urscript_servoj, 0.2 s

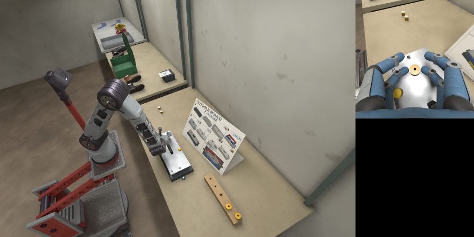R joints 38 33 133 67 59 -74, 688 -57 91, 33 75 -58, 92 -40 0, 41, tips 18 -29 146, 18 28 147, -18 22 148, -18 -22 147. Torso joints 378. Base. Camera 539 -878 1035, 22 68 -69, 91 -41 -11
servoj([0.6651, 0.5803, 2.3133, 1.1650, 1.0357, -1.2930])
rq_move(172)
set_thumb([0.018, -0.029, 0.146])
set_index([0.018, 0.028, 0.147])
set_middle([-0.018, 0.022, 0.148])
set_ring([-0.018, -0.022, 0.147])
set_torso([0.378])
set_base([0.000, 0.000, 0.0000])

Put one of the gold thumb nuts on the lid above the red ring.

set_index([0.018, 0.029, 0.147])
set_middle([-0.018, 0.026, 0.147])
set_ring([-0.018, -0.027, 0.146])
